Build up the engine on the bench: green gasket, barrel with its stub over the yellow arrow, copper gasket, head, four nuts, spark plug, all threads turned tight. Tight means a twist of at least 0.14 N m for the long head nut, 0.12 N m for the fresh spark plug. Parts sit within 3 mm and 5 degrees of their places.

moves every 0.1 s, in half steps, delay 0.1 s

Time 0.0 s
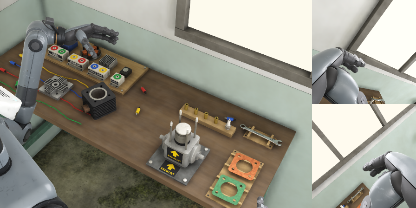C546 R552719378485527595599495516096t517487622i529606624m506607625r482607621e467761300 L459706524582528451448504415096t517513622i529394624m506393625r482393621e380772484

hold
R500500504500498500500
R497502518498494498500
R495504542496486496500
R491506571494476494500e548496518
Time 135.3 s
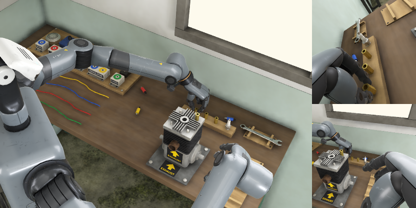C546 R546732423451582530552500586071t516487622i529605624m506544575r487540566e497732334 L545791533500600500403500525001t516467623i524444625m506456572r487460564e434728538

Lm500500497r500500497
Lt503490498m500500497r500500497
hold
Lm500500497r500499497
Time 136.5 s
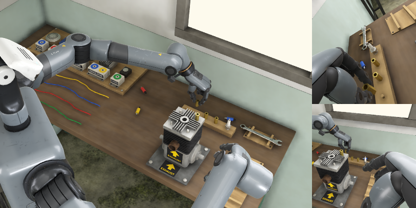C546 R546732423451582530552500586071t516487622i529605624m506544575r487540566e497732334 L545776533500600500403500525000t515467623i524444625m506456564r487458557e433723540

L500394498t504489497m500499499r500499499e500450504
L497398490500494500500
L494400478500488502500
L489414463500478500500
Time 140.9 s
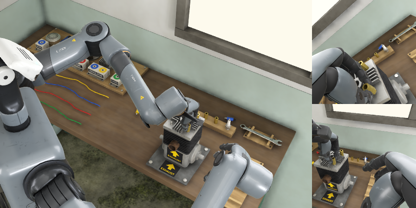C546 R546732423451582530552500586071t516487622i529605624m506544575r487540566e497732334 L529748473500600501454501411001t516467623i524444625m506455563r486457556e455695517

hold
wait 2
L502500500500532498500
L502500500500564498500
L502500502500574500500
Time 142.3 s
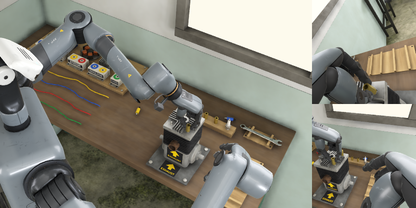C546 R546732423451582530552500586071t516487622i529605624m506544575r487540566e497732334 L530748474502600500400502505001t517467623i524444625m506455563r486457556e437698536

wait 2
Lt502491497i499508497
Lt501496499i500503499
Lt500501500i500499500
Lt500501500i500499500
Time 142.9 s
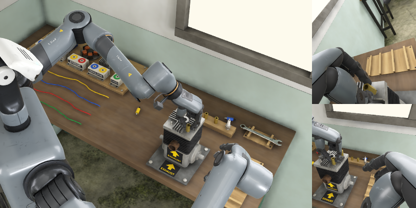C546 R546732423451582530552500586071t516487622i529605624m506544575r487540566e497732334 L530748474502600499400502506003t517468623i524443625m506455563r486457556e437698537

L500500498t500501500i500498500
Lt500502500i500498500
Lt501505500i501494500m500500501r500500501
Lt501506500i501493500m500501505r500501505
Lt500503500m500502507r500503506
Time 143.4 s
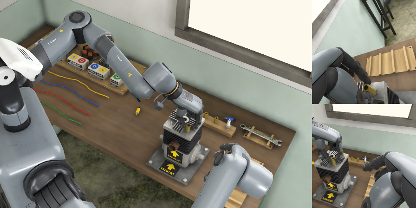C546 R546732423451582530552500586071t516487622i529605624m506544575r487540566e497732334 L530748473502600499400502506008t517471624i525440625m506455563r486457556e437698537

Lt499499500m500501508r500502507
L498500502m500500506r500501505
L493496509502500502500m500500504r500500504
L487492513502500504500m500500502
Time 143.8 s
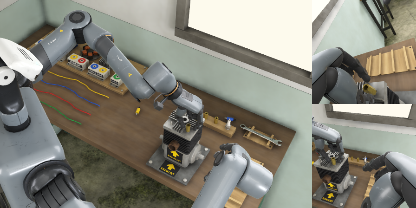C546 R546732423451582530552500586071t516487622i529605624m506544575r487540566e497732334 L530748473502600499400502506011t517473624i525434625m506456572r487460564e437698537

L478494504
L473498490
L469500486
L469500490i499507499
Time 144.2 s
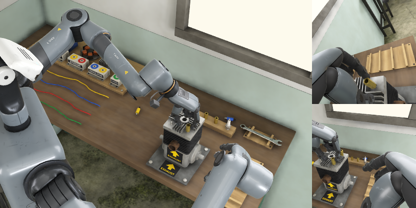C546 R546732423451582530552500586071t516487622i529605624m506544575r487540566e497732334 L526747474501600500400501506014t517473624i526428626m506456574r487460566e435697538

L478500500i499512498
L489500511i499513498m500500501
L506502522i499508498e494494502
L520502525
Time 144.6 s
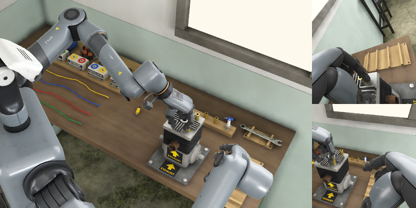C546 R545732423451582530552500586071t516487622i529605624m506544575r487540566e497732334 L522746473500600500400500506010t517473624i525437625m506456575r487460566e433697539

L532502522i500498500
L535504513i500493502
L526506500i501489504
L511506483i501486504
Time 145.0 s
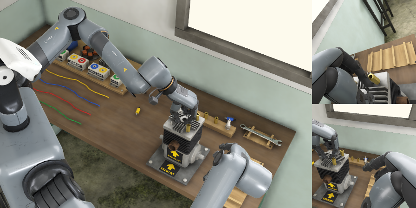C546 R545732423451582530552500586071t516487622i529605624m506544575r487540566e497732334 L527746478500600500400500506005t517473624i524446621m506456575r487460566e433697539

L490500477i501490502
R498498496 L474498476
L469498484i500499500
L469500492i499505499
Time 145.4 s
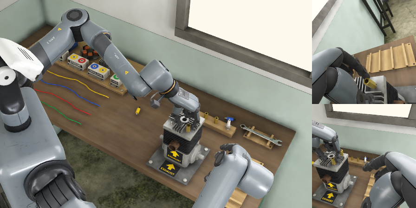C546 R546732423451582530552500586071t516487622i529605624m506544575r487540566e497732334 L526747474500600501400500506014t517472624i526427626m506456575r487460566e435697538

R498500502 L480502504i499509499
L493502513i499511498
L508500519i499510498
L518500529
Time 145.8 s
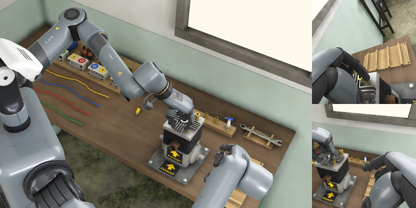C546 R545732423451582530552500586071t516487622i529605624m506544575r487540566e497732334 L522747473500600500400500506012t517473624i525433625m506456575r487460566e433697539

R502500504 L530500530i500502500
L536504521i500494502e513500491
R504502502 L528506502i501490504e515496489
L513506483i501487504
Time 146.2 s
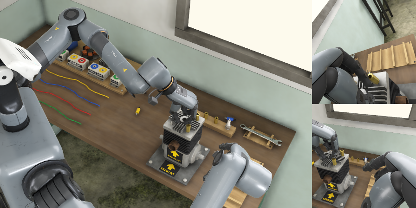C546 R545732424451582530552500586071t516487622i529605624m506544575r487540566e497732334 L527746478500600500400500506005t517473624i524446622m506456575r487460566e434697539

L492500477i501492502
R496498496 L474498478i500495501
L467498487i500499500
L470500496i500503499
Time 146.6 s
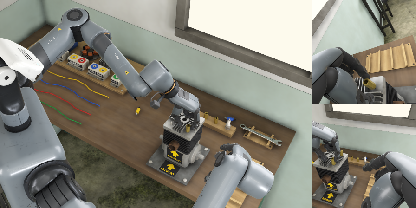C546 R546733423451582530552500586071t516487622i529605624m506544575r487540566e497732334 L526747473500600501400500506014t517472624i526428626m506456575r487460566e435697538

L480500504i499508498
L493500513i499510498
L508500521i499508498
L520502527i499506499
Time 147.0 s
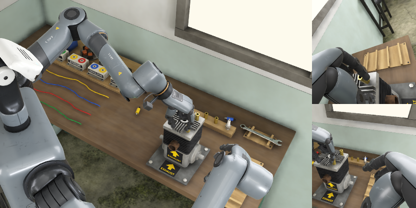C546 R546732423451582530552500586071t516487622i529605624m506544575r487540566e497732334 L522747473500600500400500506012t516473624i525431625m506456575r487460566e433697539

L532502530
R502500506 L536504525
L529508508i501489504
L515506487i501485505
